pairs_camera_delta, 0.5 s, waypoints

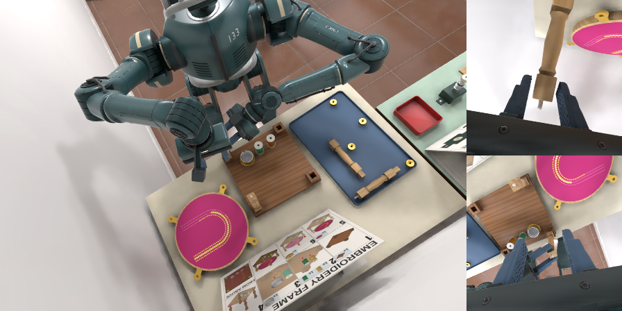R -46 10 705, 19 38 91, -94 32 6, 48. L -39 -46 922, -72 60 34, 46 78 -42, 35. Base. Camera 982, -18 -38 -91

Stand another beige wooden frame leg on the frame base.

R: position x=+0 y=+0 z=+0 rotation rx=-0.1 ry=+0.0 rz=+0.1 | L: position x=+51 y=-21 z=-28 rotation rx=+2.8 ry=+4.3 rz=-2.7
